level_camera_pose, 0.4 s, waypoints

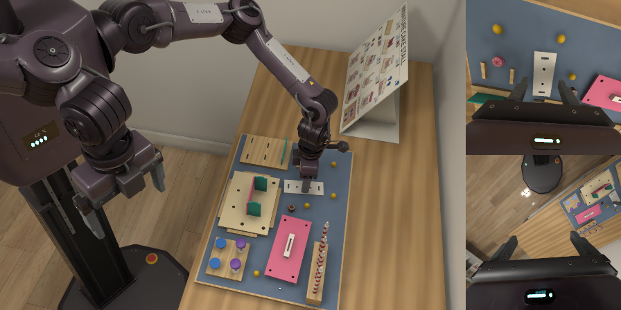R -176 594 402, 0 100 0, 70 0 72, 110. L 189 1058 802, -1 100 0, -10 0 -99, 62. Base. Camera 1114, -2 76 65, 100 2 0
R456649350500600500570500572110 L547764451499600500490500401062 B500500500

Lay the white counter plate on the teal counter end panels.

R456649351500600500570500572110 L547772451500600500490500401062
